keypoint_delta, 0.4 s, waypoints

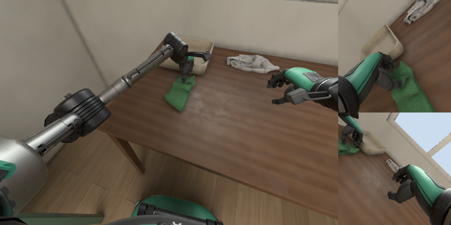R 331 333 321, 1 94 34, 2 -34 94, 40, tips 15 20 124, 21 74 126, 4 74 125, -13 75 121, -28 77 109. L 69 421 527, 0 100 1, -40 0 -92, 49, tips 15 -15 125, 21 -79 126, 4 -79 125, -12 -79 121, -28 -82 109. Base. Head 12 45. Camera 1268, -2 80 60, 100 3 0

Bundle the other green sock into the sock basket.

R500500500500502495499499504t500499500m500501500l500500500 L491463474498499497503499505t500501500i500499500m500499500r500498500l500499500 B500500500
